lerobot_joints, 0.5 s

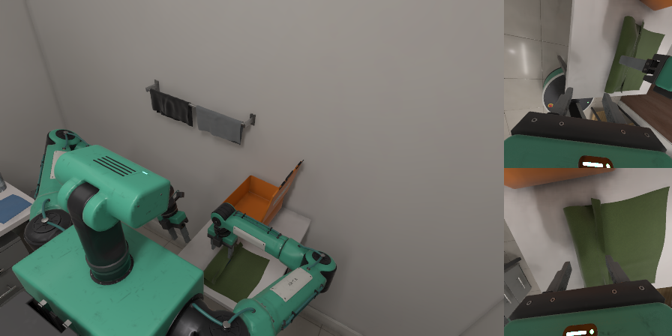R joints 73 18 -92 103 72 -87 84, 495 11 62, 1 0 -100, 2 -100 0, 67. L joints 96 55 -116 130 -94 50 -108, 422 157 114, 0 -38 -93, 1 -93 38, 58. Torso joints 654. Base. Camera -138 -368 1063, 72 33 -61, 49 -87 10
{"right_j1.pos": 72.6, "right_j2.pos": 18.2, "right_j3.pos": -91.5, "right_j4.pos": 102.6, "right_j5.pos": 71.5, "right_j6.pos": -86.9, "right_j7.pos": 84.3, "right_grip.pos": 61, "left_j1.pos": 95.9, "left_j2.pos": 55.2, "left_j3.pos": -116.3, "left_j4.pos": 129.6, "left_j5.pos": -94.3, "left_j6.pos": 50.2, "left_j7.pos": -107.5, "left_grip.pos": 53, "t1.pos": 653.8, "forward.pos": 0.0, "left.pos": 0.0, "turn_left.pos": 0.0}

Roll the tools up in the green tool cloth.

{"right_j1.pos": 71.4, "right_j2.pos": 18.1, "right_j3.pos": -92.0, "right_j4.pos": 101.4, "right_j5.pos": 70.8, "right_j6.pos": -85.9, "right_j7.pos": 83.4, "right_grip.pos": 61, "left_j1.pos": 95.9, "left_j2.pos": 55.2, "left_j3.pos": -116.3, "left_j4.pos": 129.6, "left_j5.pos": -94.3, "left_j6.pos": 50.2, "left_j7.pos": -107.6, "left_grip.pos": 53, "t1.pos": 653.8, "forward.pos": 0.1, "left.pos": -0.1, "turn_left.pos": 0.0}
